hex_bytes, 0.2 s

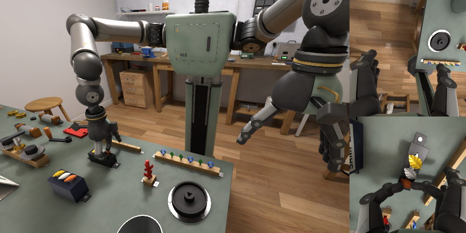R -256 408 457, 0 100 -1, -3 1 100, 14, tips 0 -17 128, 23 82 143, 0 14 129, -23 83 143. L 209 211 251, 0 100 0, -93 0 37, 126, tips 0 76 145, 23 -74 147, 0 -74 147, -23 -74 147. Base. Camera 454, -1 49 87, 100 2 0

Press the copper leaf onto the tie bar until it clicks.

800800800800800800FFF8008008008008008008008008008008008007FF7FB801800800800000800800800800800800800800800800800800800800800
